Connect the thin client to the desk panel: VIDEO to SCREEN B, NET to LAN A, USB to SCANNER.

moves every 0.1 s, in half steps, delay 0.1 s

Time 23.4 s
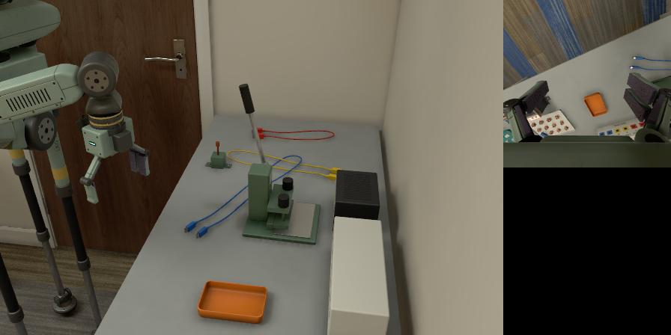C530 R433636471500600500555500584120e346600465

hold
B501503502
B505511506
B509521512
B512528515
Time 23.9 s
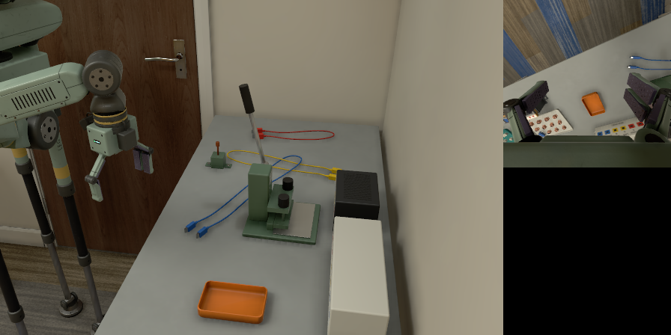C530 R436636474500600500554500584120e349600467

B512529516
B510524513
B506515508
hold
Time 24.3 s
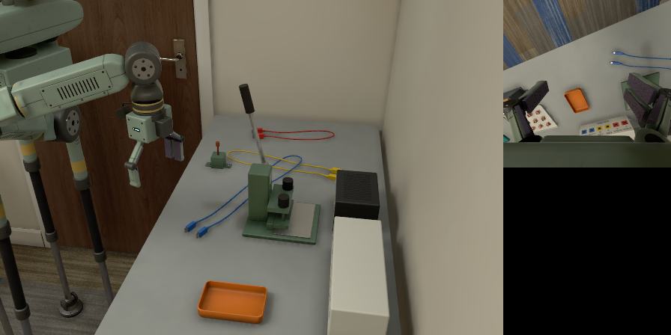C530 R451636487500600500550500587120e364600476

hold
hold
hold
hold
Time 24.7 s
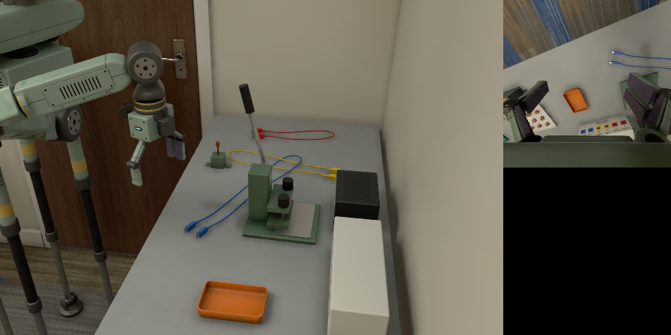C530 R451636487500600500550500587120e365600477

hold
R501502510500500500460
R505506524500500500460
R512512557500500500460
